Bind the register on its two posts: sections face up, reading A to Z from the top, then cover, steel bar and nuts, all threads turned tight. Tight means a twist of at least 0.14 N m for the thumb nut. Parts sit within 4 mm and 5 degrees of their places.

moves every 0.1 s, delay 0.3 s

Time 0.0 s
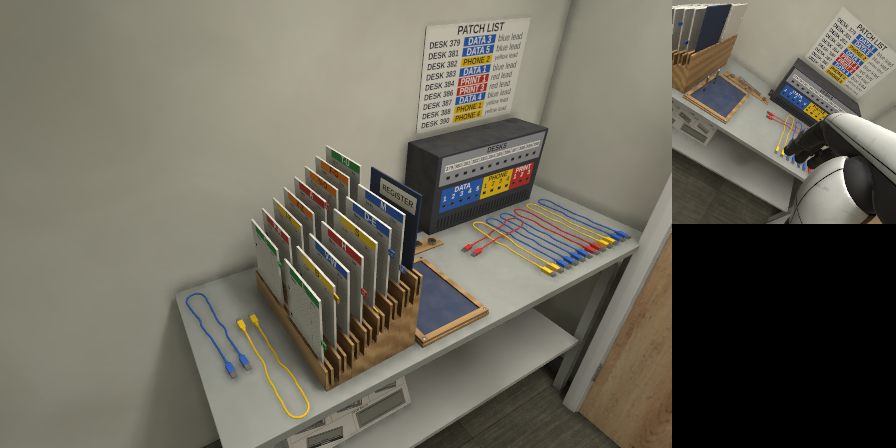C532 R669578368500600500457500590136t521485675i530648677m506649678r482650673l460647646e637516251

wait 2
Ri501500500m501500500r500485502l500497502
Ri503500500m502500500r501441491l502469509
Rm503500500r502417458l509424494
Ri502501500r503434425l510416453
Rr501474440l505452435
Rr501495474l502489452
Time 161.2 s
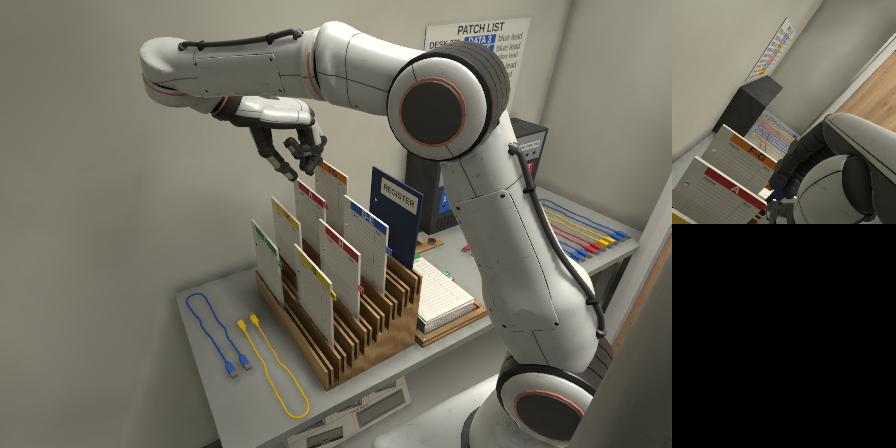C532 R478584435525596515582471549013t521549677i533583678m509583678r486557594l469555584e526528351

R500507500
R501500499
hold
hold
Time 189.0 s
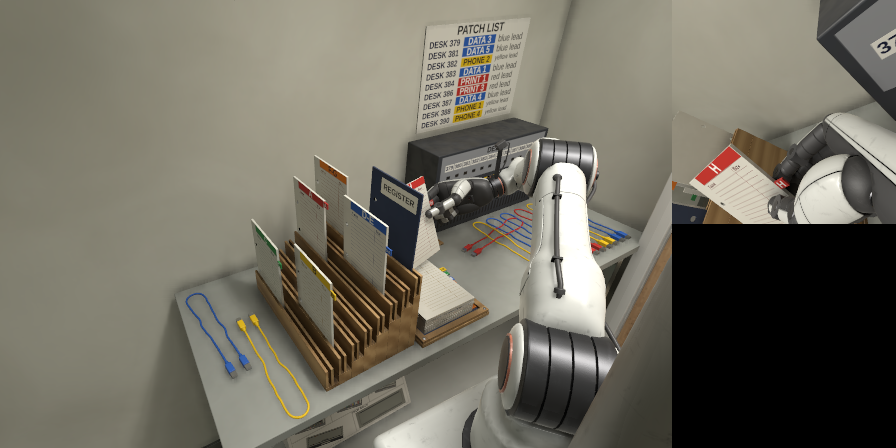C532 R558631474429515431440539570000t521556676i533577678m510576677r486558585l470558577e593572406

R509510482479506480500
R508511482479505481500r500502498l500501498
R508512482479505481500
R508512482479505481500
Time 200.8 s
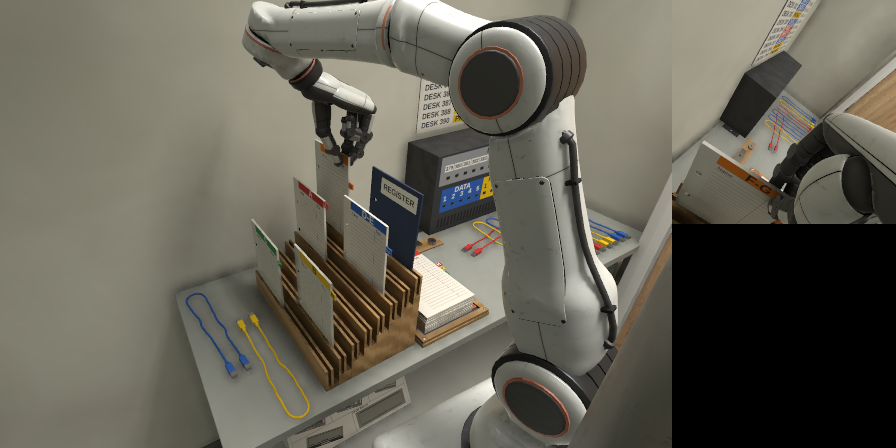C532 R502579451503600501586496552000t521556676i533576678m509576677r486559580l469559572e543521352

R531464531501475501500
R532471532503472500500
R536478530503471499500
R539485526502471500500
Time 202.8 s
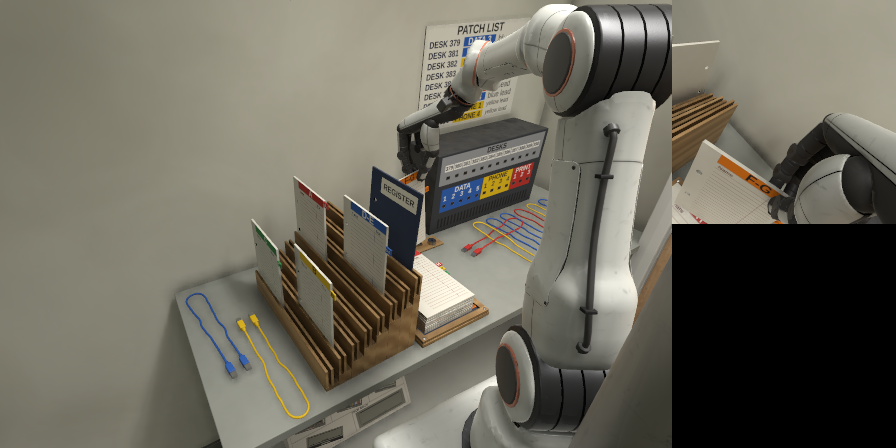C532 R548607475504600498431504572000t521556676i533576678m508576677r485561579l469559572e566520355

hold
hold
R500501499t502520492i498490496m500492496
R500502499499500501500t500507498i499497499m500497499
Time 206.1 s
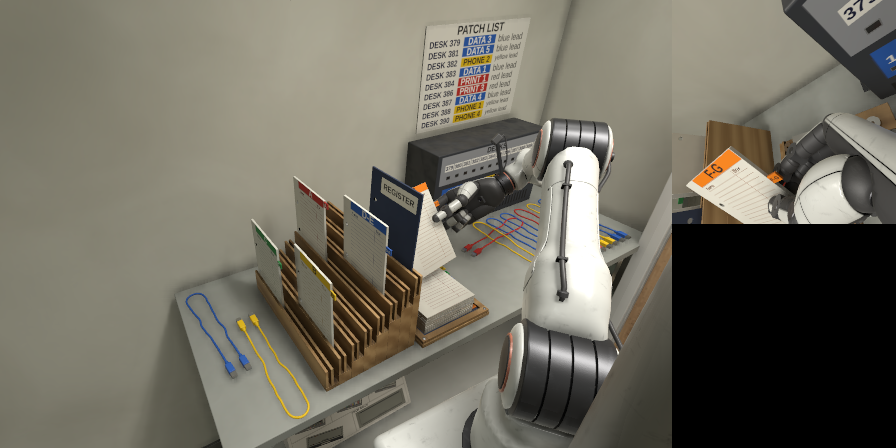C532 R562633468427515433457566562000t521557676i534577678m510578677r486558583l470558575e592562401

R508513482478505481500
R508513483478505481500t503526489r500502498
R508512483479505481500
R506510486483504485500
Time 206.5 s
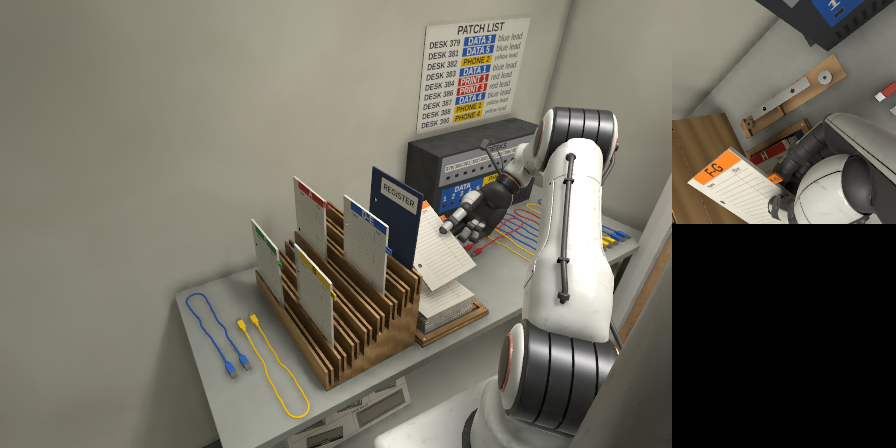C532 R567639460425516436490593534000t521557676i534577678m510577677r486559581l469559573e590556398

R504507490488502489500
R502503494493500494500
hold
hold
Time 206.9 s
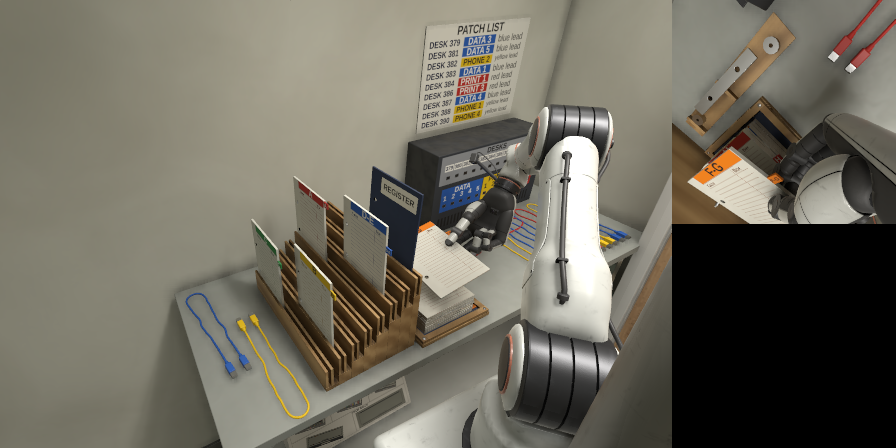C532 R570644455423517438513598511000t522557676i534577678m510578677r486560579l469559572e588555399

R499499499
hold
hold
R498499498
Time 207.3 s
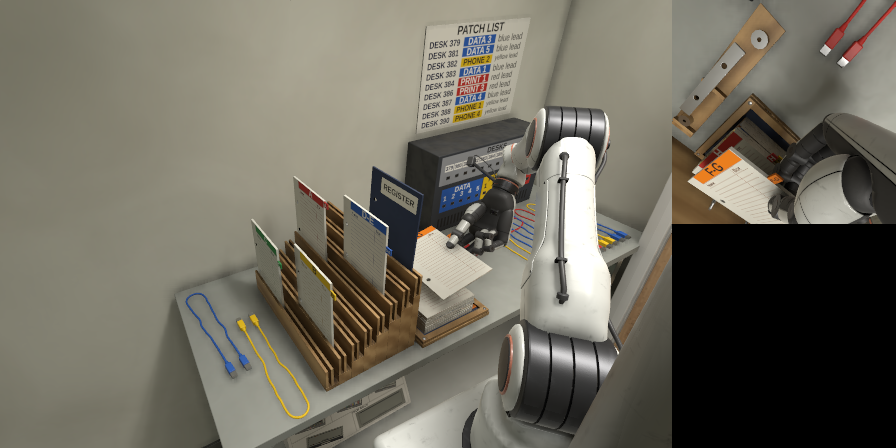C532 R570645455424518437517598508000t522557676i534577678m510578677r486560579l469559572e588556399

R497499498
hold
hold
R496493496498501501500
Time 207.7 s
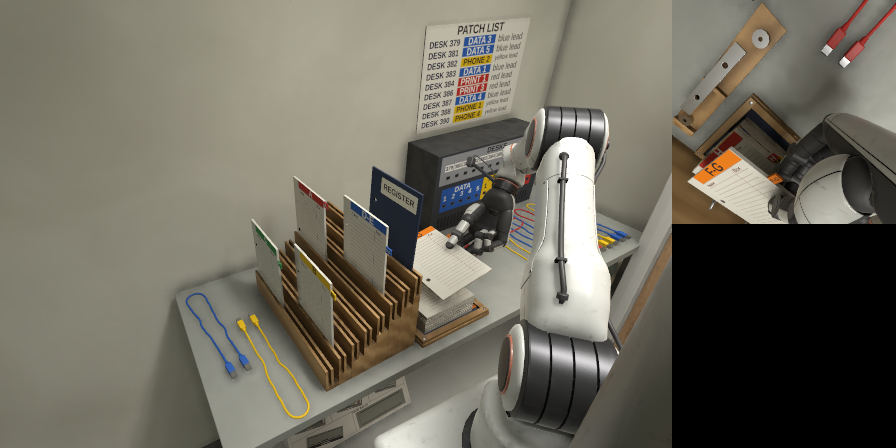C532 R570645454424518437516598508000t522557676i534577678m510578677r486560579l469559572e587556399

R492489493496501503500
R485494490495500505500
R481504488496500506500
R484510491497500505500
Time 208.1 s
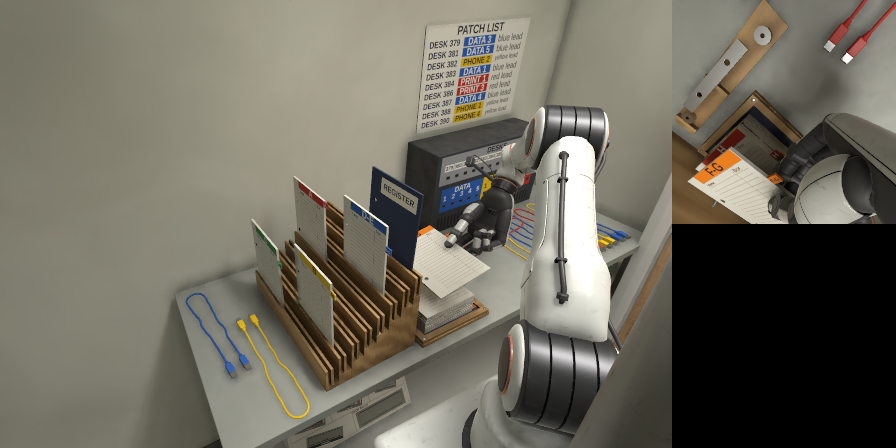C532 R568643454423516438516599505000t522557676i534577678m510578677r486560579l469559572e587555399

R492511495
R497511497
R499509498
R500507498502500498500t504526490m498487494r500501500
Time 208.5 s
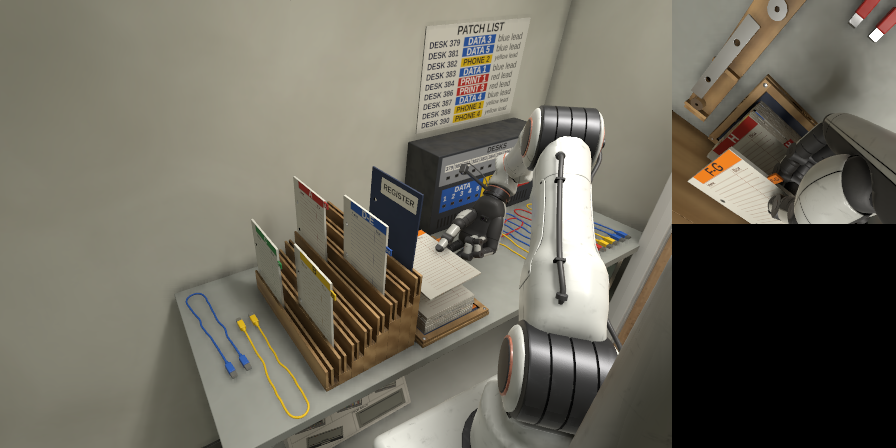C532 R562645450423507437509600500000t522557676i534577678m510578677r486560579l469559572e586556400

R500504499503500496500
hold
R500500499
R500500499500500499500
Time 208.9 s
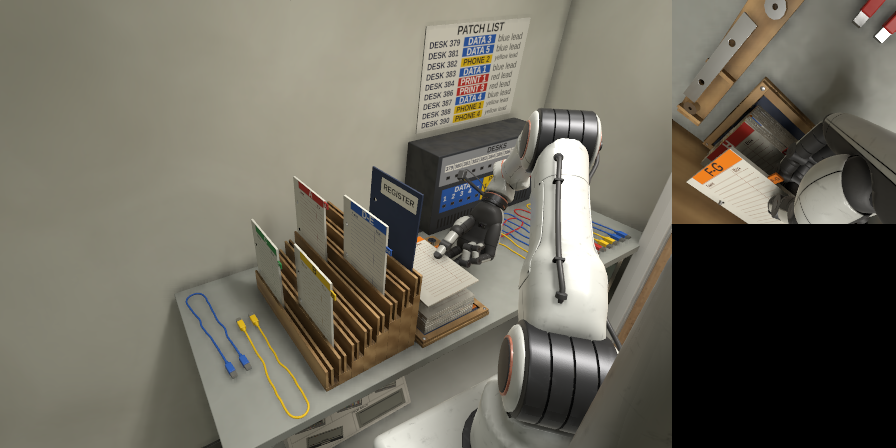C532 R562649450423509437510599502000t522557676i534576678m510577677r486561580l469559572e586557401

R500499499
hold
hold
R499499498502500497500
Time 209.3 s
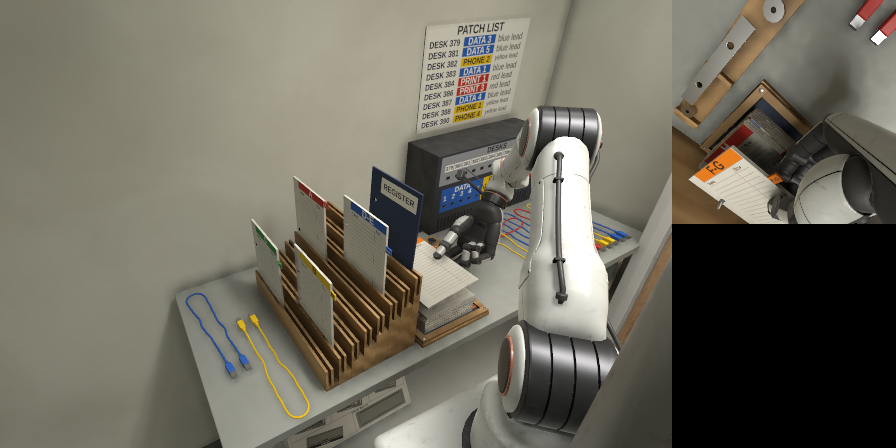C532 R562650450423511437513599502000t522556676i534576678m509577677r486561580l469559572e585556400

R498499497503500494500
R497498497504500493500
R497499497504500493500t503520493i497490497m499491496
R497499497t501507498i499497499m500497499
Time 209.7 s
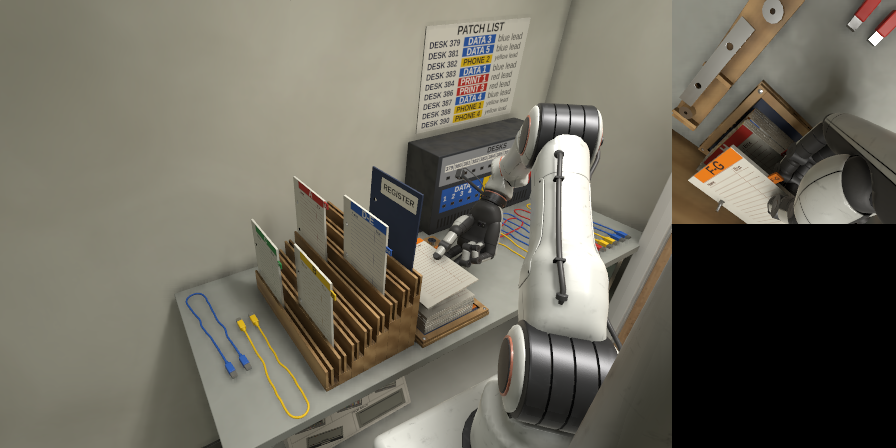C532 R562650450423515437516599504000t522556676i534576678m509577677r486561580l469559572e585555399

Rt500499500i500500499m500500499
Rt500498500i500501500m500501500
Rt500498500i500501500m500501500
Rt500498500i500502500m500502500
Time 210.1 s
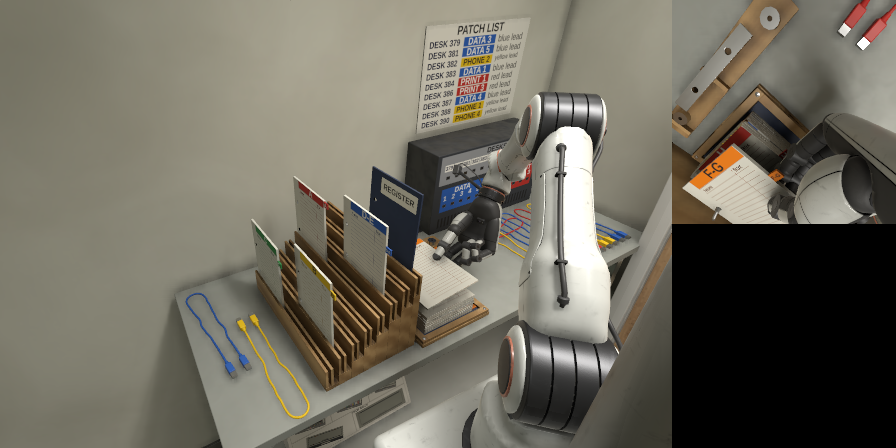C532 R562650450425523439523597508000t522556676i534577678m509578678r486561580l469559572e583550396

Rt500497500i500504500m500504500
Ri500503500m500505500
hold
Rm500505501
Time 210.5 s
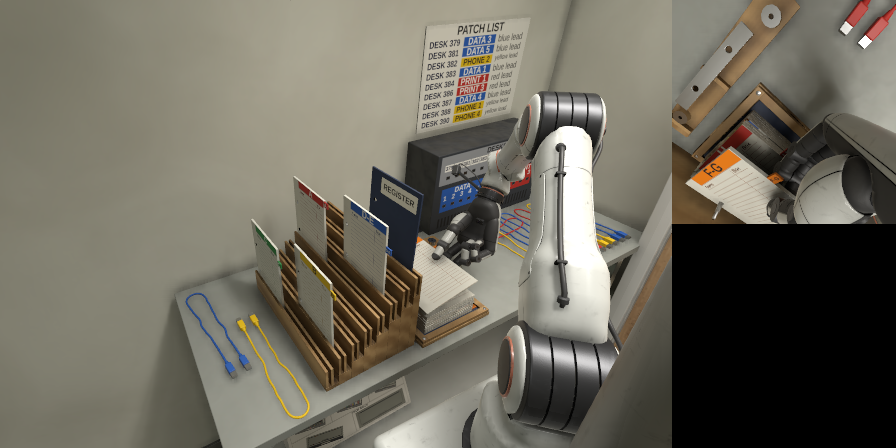C532 R561650449425523438523597508005t521553676i534579678m509579677r486561580l469559572e582550396

Rm500506502
hold
Rm501507503
hold
Rm501508503
R500501499500500499500r501500500l499500500
R505502501502500496500
R510503503505500492500m500508503
R514504506506500489500r499500500l501500500
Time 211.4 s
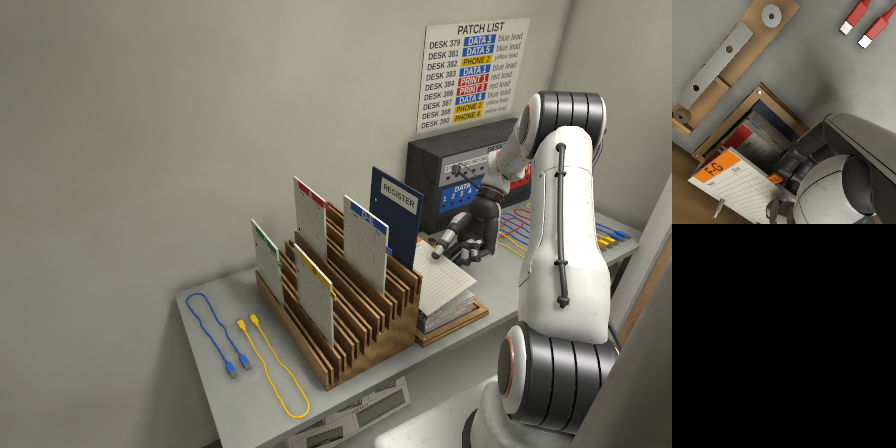C532 R561650449425523438523597508009t521551676i534582678m509580677r486561580l469559572e582549396

R516503508506500489500m500504501
R520500510506500490500m500498499
R521495510505500492500m500495498
R515484506503500495500r500499502l501498503
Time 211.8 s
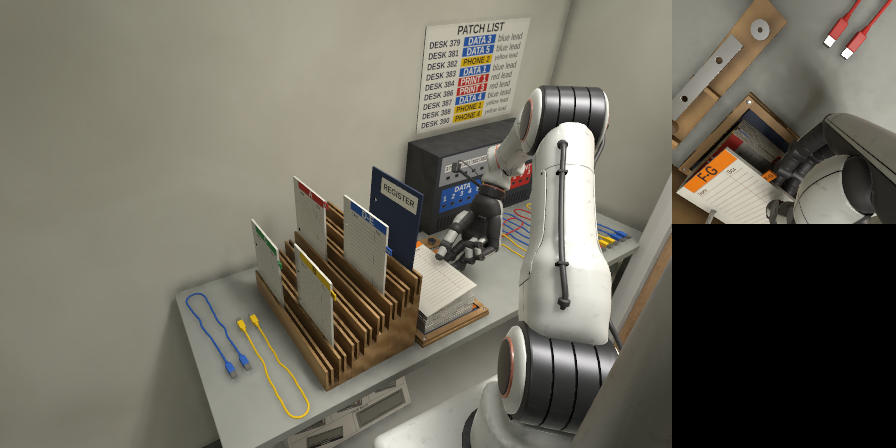C532 R565652451428535440534593514012t521551676i534582678m509586679r487561580l468559572e581547394

R506472501502500496500r500495505l501498504
R495457494504500494500t500499500i500501500r500497508l501497508
R486446487507499491500r500499505l500499505
R481439482508499489500r500500503
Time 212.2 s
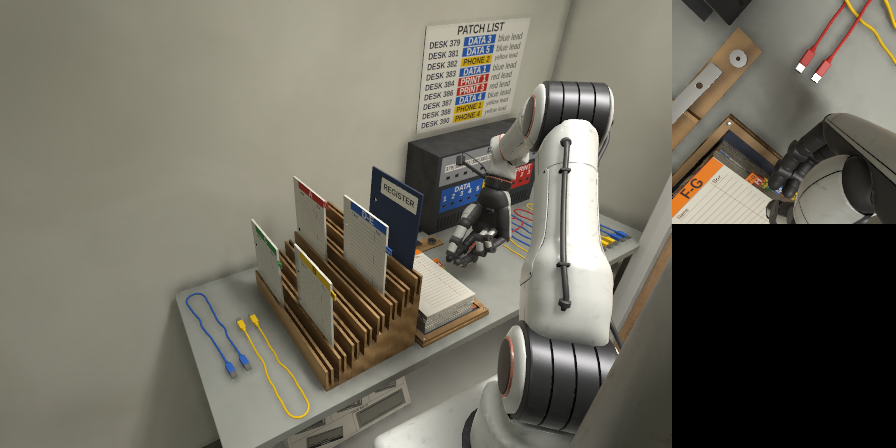C532 R573650456432547443544588520011t522551676i534582678m509583678r486561580l469559573e581544392

R479437482508499489500r500500503l501500502
R479436482508499489500l501500502
R477435481508499489500r500500503l501500502
R475438479508499488500r500500503l500500503
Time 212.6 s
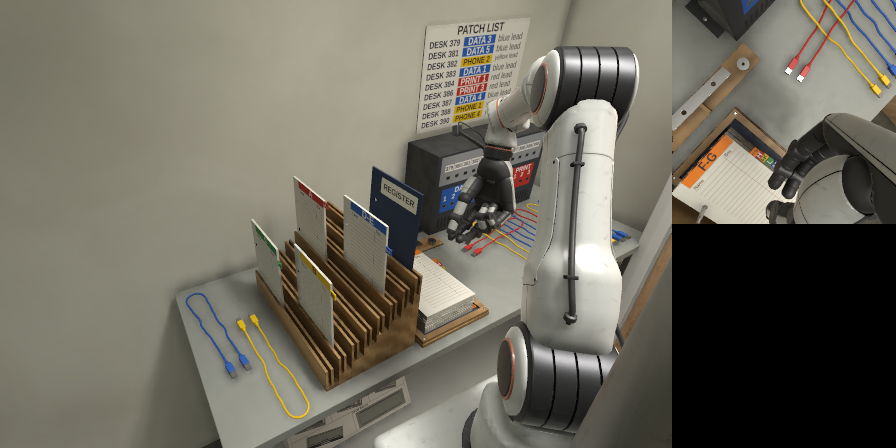C532 R569629452439560449554579528012t521550676i534583678m509583677r486557588l469556580e574530375

R472439476509500486500r500500503
R467444472511500485500l500499502
R462448470512499484500
R462461470512499483500
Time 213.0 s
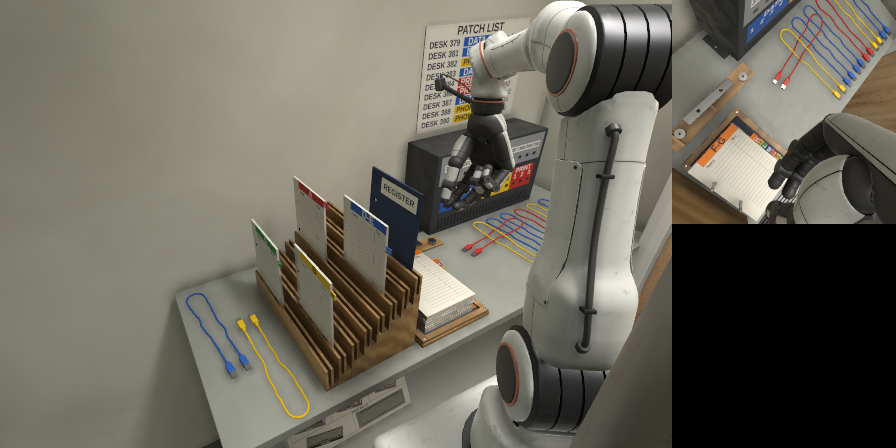C532 R560602444451577459567564538012t521550676i534583678m509583677r486557592l470556583e566518351

R463472471511499484500
R464480472510499485500
R463487472510500486500
R463493471510500486500
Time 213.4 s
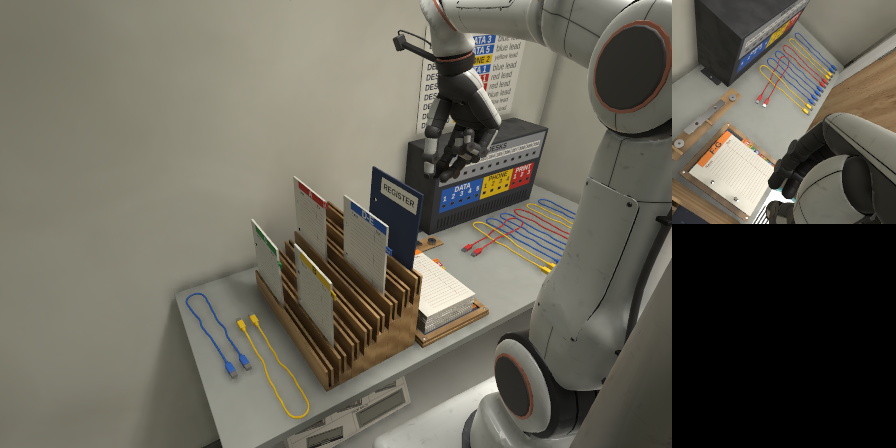C532 R546582432472593476580536548012t521550676i534583678m509583677r486557594l469555585e565515327

R463498471509500486500
R462507469509499487500
R463516470508499488500
R475519477504500493500
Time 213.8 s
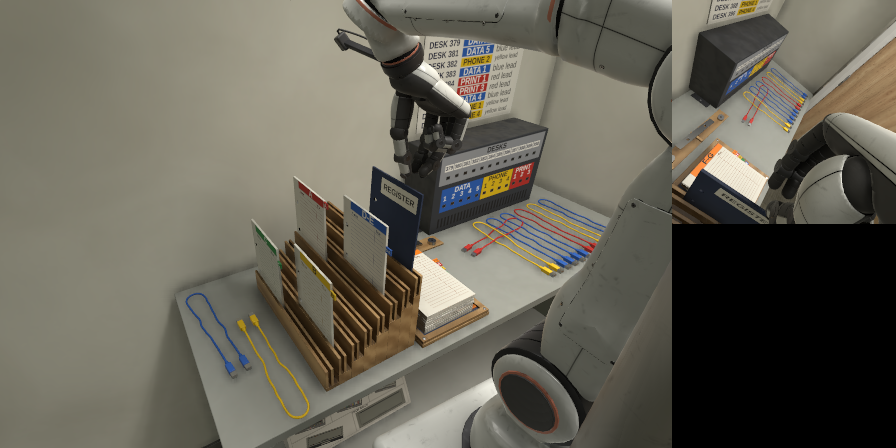C532 R533575421494600494585508552012t521550676i534583678m509583677r486557594l469555585e571516319

R486519486500500497500
R495512494
R499504499499500501500
hold
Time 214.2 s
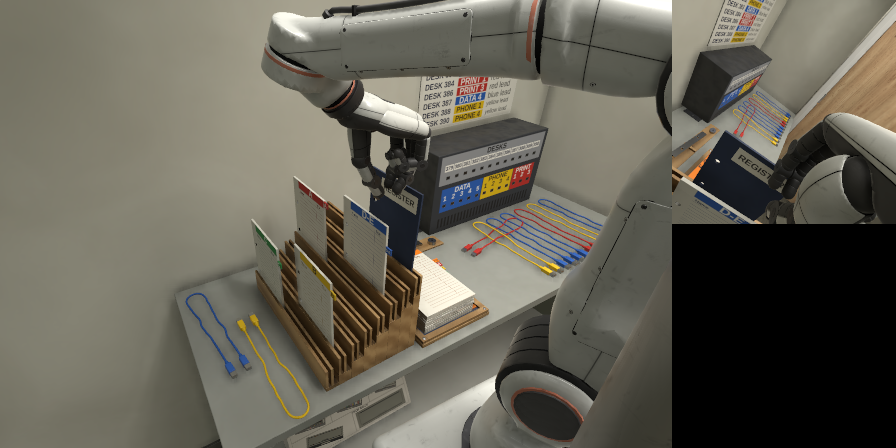C532 R519580409511599508585486551012t521550676i534583678m509583677r486557594l469555585e571516324

hold
hold
hold
R501500500
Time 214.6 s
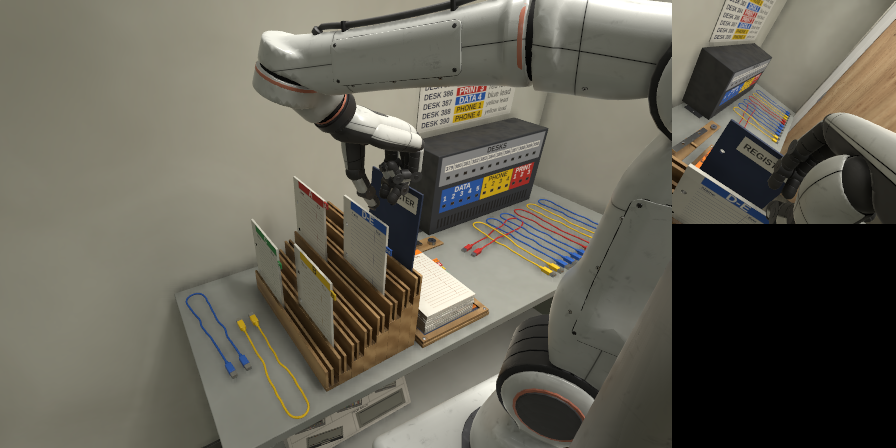C532 R518583408512599508585486551012t521550676i534583678m509583677r486557594l469555585e571516324

R502500501
hold
hold
R501501500
R500508500
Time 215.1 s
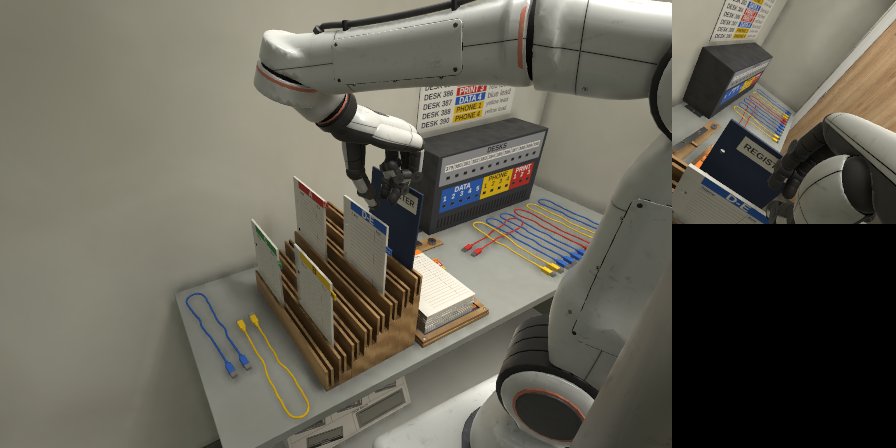C532 R518583408512599507585486551012t521550676i534583678m509583677r486557594l469555585e571516324

R500515500
R500520500499501500500
R500520501
R500519500
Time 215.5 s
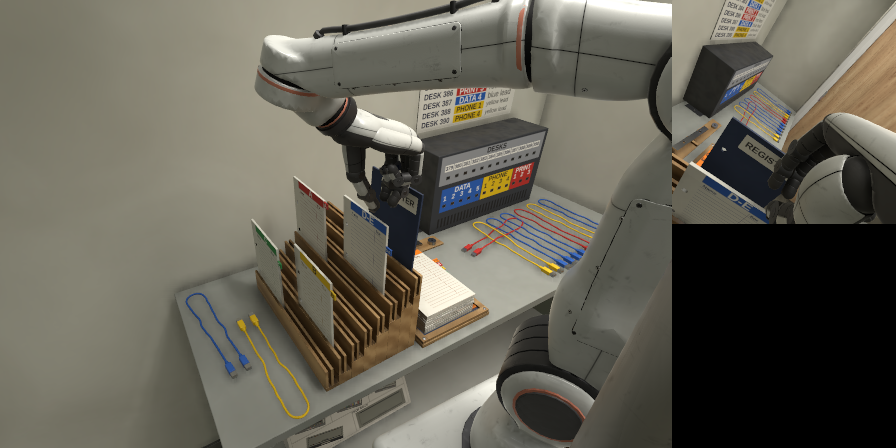C532 R518586408512599507585486551012t521550676i534583678m509583677r486557594l469555585e571516324

R500515500
R500511499
R500509499t500502500i500497500m500498500
R500505500t500504500i500495500m500496500
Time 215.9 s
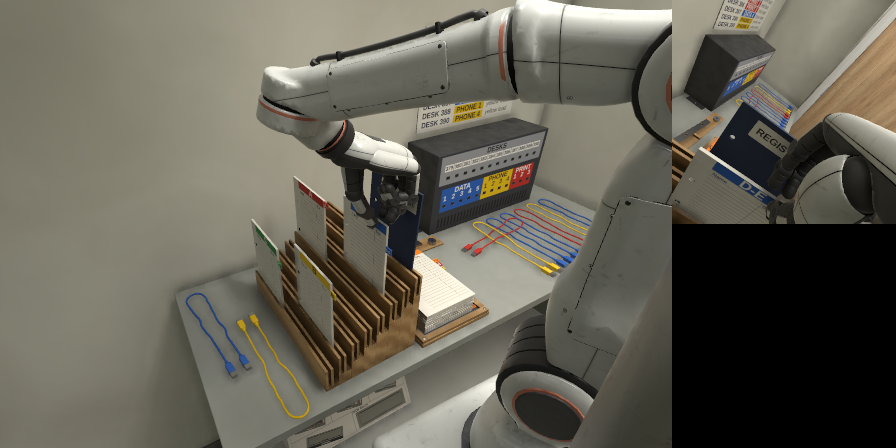C532 R518594408512599506585486551012t521550676i534583678m509583677r486557594l469555585e568515326

Ri500495500
Rt500504500i500495500m500496500
Rt500504500i500495500m500496500
Rt500499500i500499499m500496500
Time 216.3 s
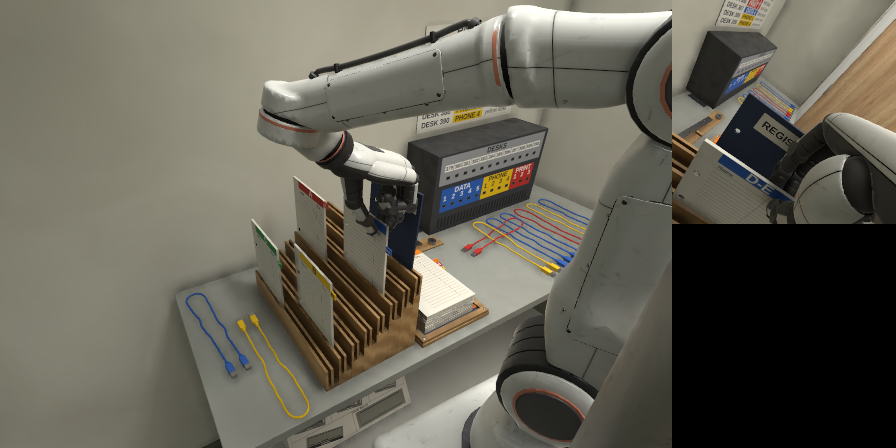C532 R517598408512599507585487551006t522553676i534579678m509580677r486557594l469555585e568515326

Rt500506498i499497498m499498499l501500499
Rt501517494i498492497m499495497r499501496l501501497
Rt503527490i497488496m499491495r500500496l501501496
Rt503528489i497487495m499489494r500500496l501501496
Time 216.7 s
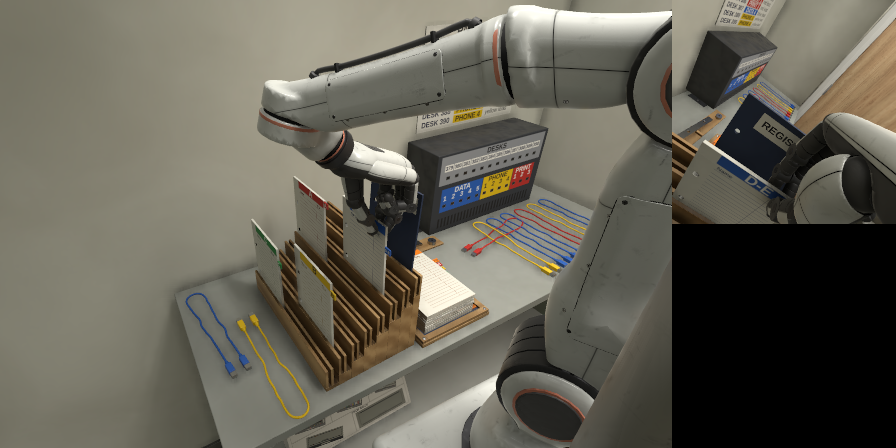C532 R517598408512599507585487551003t522552677i534576678m509576678r486557594l469555585e568515326

Ri496486495m499488494r500500496l501501496
Rr500500496
Rr500501496l500501497
R501500500i497486494r500501496l500501497
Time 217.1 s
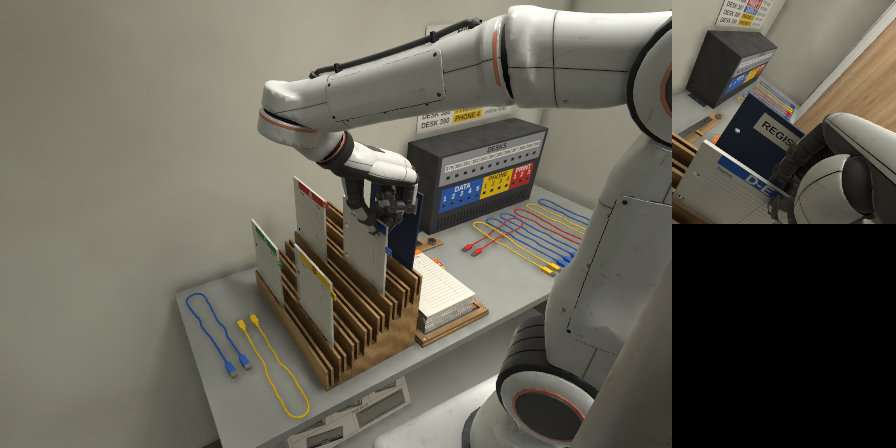C532 R517598408512599507585487551000t521556676i534576678m509577677r486557589l470557580e568515326

hold
R501499500r499501496l500501497
R502494501498500504500
R504486502496500507500
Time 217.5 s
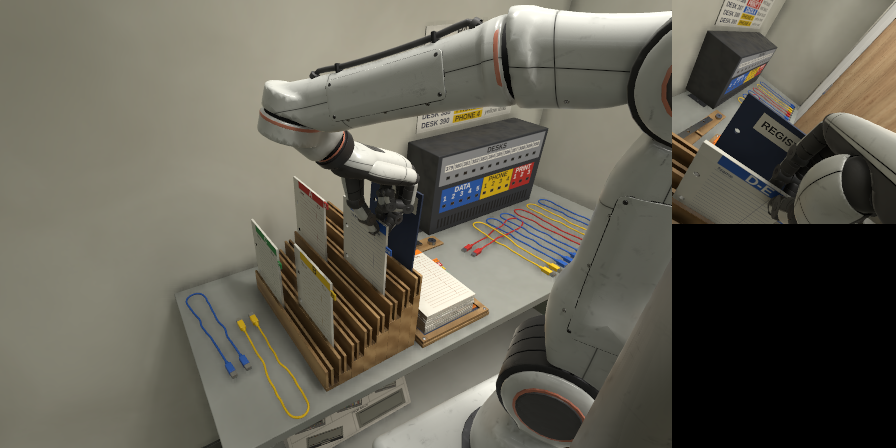C532 R517598408512599507585487551000t521555676i533575678m509576677r486558584l470558576e568515326

R505473502497500506500r500502498l500501498
R505462502498500503500
R509449505498500504500
R514442508496500507500
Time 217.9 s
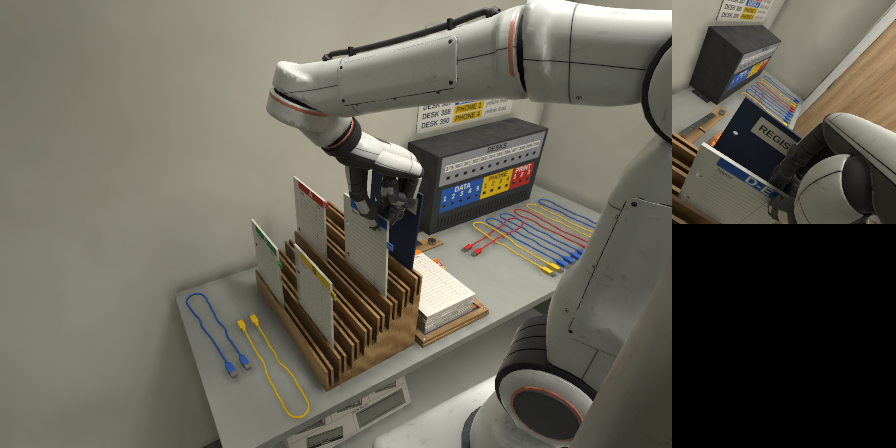C532 R518594408505600503586494551000t521555676i533575678m509576677r486559581l469559573e570516324

R517437510495500509500
R517437510495500508500
R517438510496499507500
R517440512496498507500
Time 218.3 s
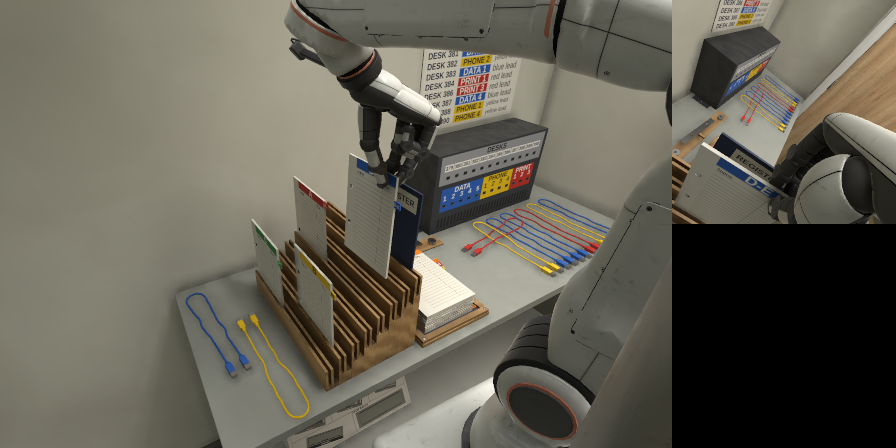C532 R522571410497600498586504551000t521555676i533575678m509576677r486560579l469560572e573516321

R517444521499494504500
R517453531501489500500
R518460541504484496500
R520467548507480493500
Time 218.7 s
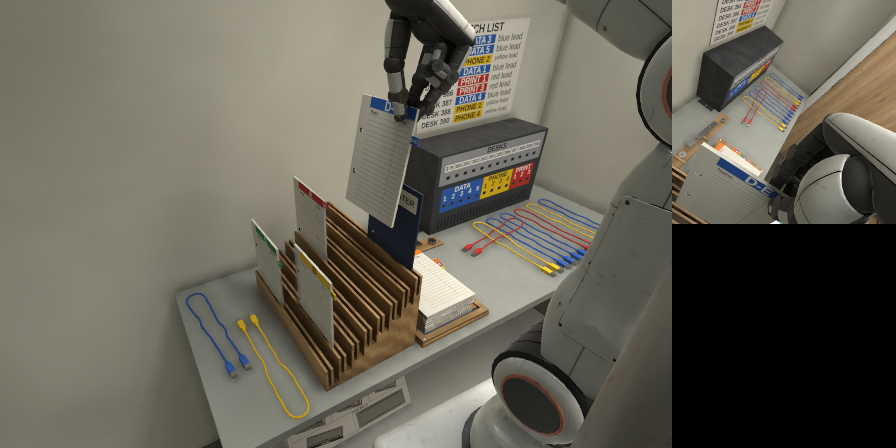C532 R529544415486599491583517553000t521555676i533575678m509576677r486560579l469560572e570516322

R523478552508476493500
R527488554509474494500
R529504550509475496500
R528517544508475497500
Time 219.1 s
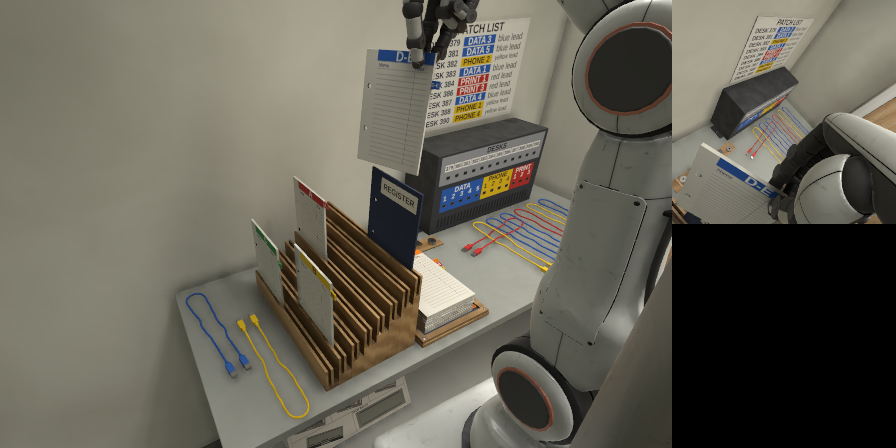C532 R537527434495600493567509574000t521555676i533575678m509576677r486560579l469560572e563515332

R523533538506474499500
R516545533505472500500
R509554527504472500500
R503559521502472501500
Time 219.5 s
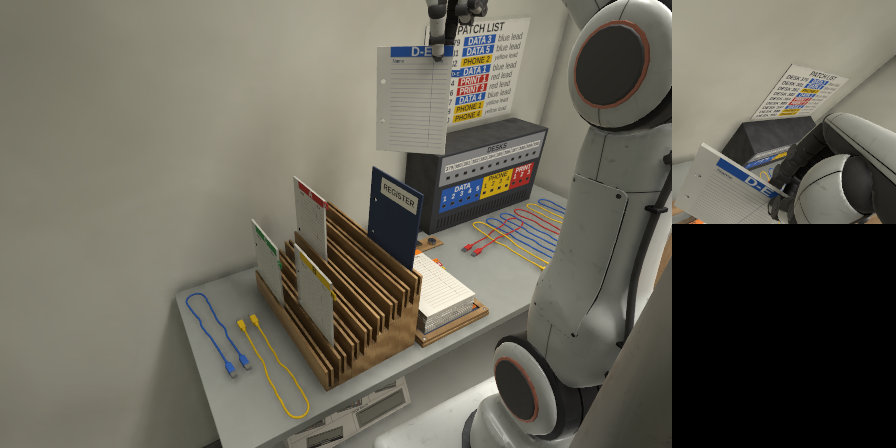C532 R549531455502600500533499594000t521555676i533575678m509576677r486560579l469560572e563516334

R499562516501472501500
R496565514500473501500
R494566513499473501500
R493567512498473501500
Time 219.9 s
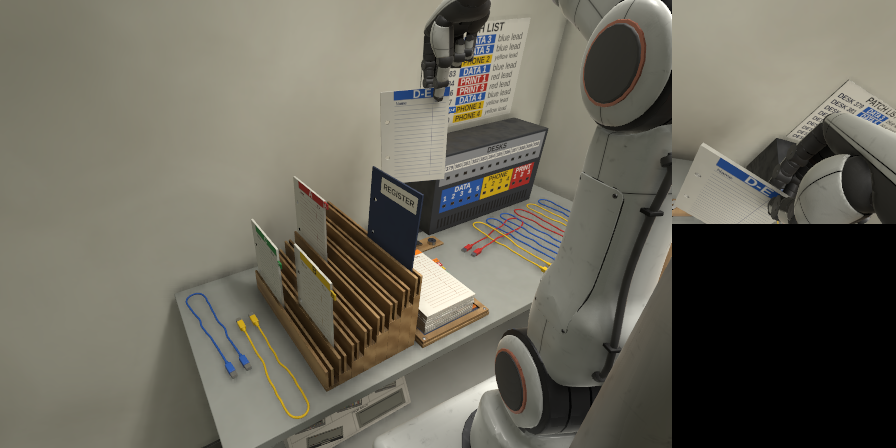C532 R552555467502600502490499599000t521555676i533575678m509576677r486560579l469560572e564515333

R493565510498474501500
R493561509498476501500
R494553506498482501500
R496545504499488501500
